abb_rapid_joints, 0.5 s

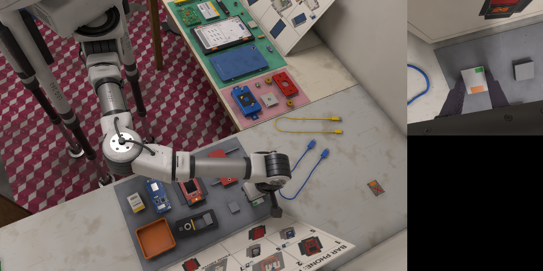R joints 38 93 -93 80 -86 87 -114, 835 24 13, -1 1 -100, -42 -91 -1, 36. Torso joints 555. Camera 855 -331 910, -27 40 -88, 76 65 6
MoveAbsJ [37.9,93.3,-93.2,80.0,-85.6,87.3,-113.5], vmax, fine, tool0;
g_MoveTo 35.5;
Set_torso [554.5];

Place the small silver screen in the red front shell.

MoveAbsJ [40.3,95.7,-91.1,82.9,-83.5,89.5,-112.9], vmax, fine, tool0;
g_MoveTo 33.4;
